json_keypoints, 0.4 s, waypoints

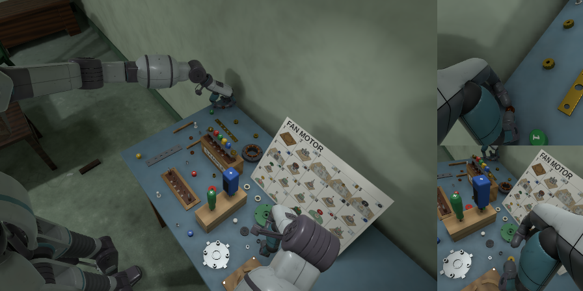R 535 -384 228, -30 7 -95, 76 62 -20, 15, tips 24 33 133, 26 83 135, 8 54 93. L 855 305 -1, 3 -1 -100, -90 44 -3, 3, tips 24 -40 133, 27 -72 135, 9 -54 91. Base. Camera 286 -554 999, 32 53 -79, 84 -55 -2
{"right": {"points": [571.2, -392.5, 341.6, 521.3, -394.7, 231.1, 548.2, -373.0, 224.2], "thumb": [24.4, 33.0, 133.3], "index": [25.8, 83.0, 134.9], "middle": [8.2, 54.2, 92.8]}, "left": {"points": [850.9, 306.0, 119.0, 844.3, 309.7, -1.3, 864.9, 299.7, -0.5], "thumb": [24.0, -39.9, 132.9], "index": [26.9, -72.0, 135.0], "middle": [8.6, -54.3, 91.0]}, "base": [0.0, 0.0, 0.000]}

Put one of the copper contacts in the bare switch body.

{"right": {"points": [571.5, -392.5, 342.0, 521.5, -394.8, 231.5, 548.5, -373.0, 224.5], "thumb": [24.1, 32.2, 132.9], "index": [25.8, 83.2, 135.0], "middle": [9.0, 54.4, 92.6]}, "left": {"points": [845.0, 305.7, 147.4, 839.7, 308.9, 27.2, 857.7, 300.1, 27.8], "thumb": [24.5, -44.6, 132.1], "index": [27.3, -67.9, 134.3], "middle": [8.6, -53.8, 85.6]}, "base": [0.0, -0.1, 0.000]}
